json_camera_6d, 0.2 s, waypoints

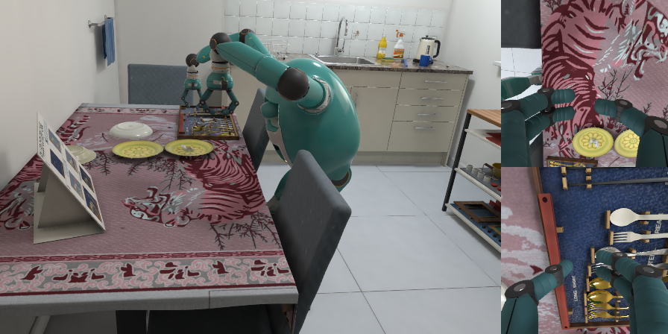R -305 -325 2261, -5 92 39, 99 -1 14, 29, tips 0 -24 145, 12 23 146, -12 22 147. L -109 -179 1460, -6 92 38, -98 3 -22, 21, tips 0 20 130, 12 -18 130, -12 -18 130. Base. Camera 690, 6 -92 -38
{"right": {"position": [-0.305, -0.325, 2.261], "rotation": [-0.136, -0.397, 0.908, 0.990, -0.009, 0.144], "gripper": 0.029, "thumb": [0.000, -0.024, 0.145], "index": [0.012, 0.023, 0.146], "middle": [-0.012, 0.022, 0.147]}, "left": {"position": [-0.109, -0.179, 1.460], "rotation": [0.209, 0.382, -0.900, -0.976, 0.027, -0.215], "gripper": 0.021, "thumb": [0.000, 0.020, 0.130], "index": [0.012, -0.018, 0.130], "middle": [-0.012, -0.018, 0.130]}, "base": [0.000, 0.000, 0.000]}

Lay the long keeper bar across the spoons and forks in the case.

{"right": {"position": [-0.357, -0.298, 2.211], "rotation": [-0.122, -0.397, 0.910, 0.991, 0.002, 0.134], "gripper": 0.029, "thumb": [0.000, -0.024, 0.145], "index": [0.012, 0.023, 0.146], "middle": [-0.012, 0.023, 0.147]}, "left": {"position": [-0.108, -0.179, 1.459], "rotation": [0.211, 0.384, -0.899, -0.976, 0.027, -0.217], "gripper": 0.022, "thumb": [0.000, 0.021, 0.130], "index": [0.012, -0.018, 0.131], "middle": [-0.012, -0.019, 0.131]}, "base": [0.000, 0.000, 0.000]}
